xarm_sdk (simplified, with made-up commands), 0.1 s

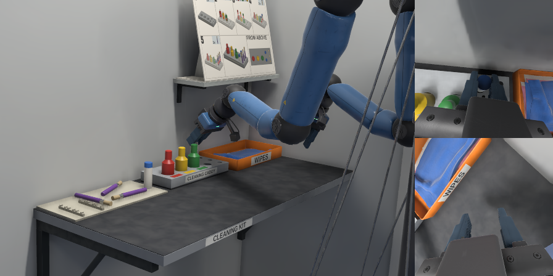R 428 -274 97, 42 0 -91, -52 -82 -24, 50. L 652 6 103, 69 -2 -72, -4 -100 0, 23. Base. Camera -567 1476 517, 61 -77 -21, -78 -63 5
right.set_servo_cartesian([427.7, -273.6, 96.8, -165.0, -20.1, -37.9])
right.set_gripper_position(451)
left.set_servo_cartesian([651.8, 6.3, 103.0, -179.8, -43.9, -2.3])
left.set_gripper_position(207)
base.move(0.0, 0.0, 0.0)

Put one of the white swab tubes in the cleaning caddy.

right.set_servo_cartesian([427.8, -273.6, 96.8, -165.0, -20.1, -37.9])
left.set_servo_cartesian([651.2, 6.9, 99.6, -179.8, -43.9, -2.3])
left.set_gripper_position(0)
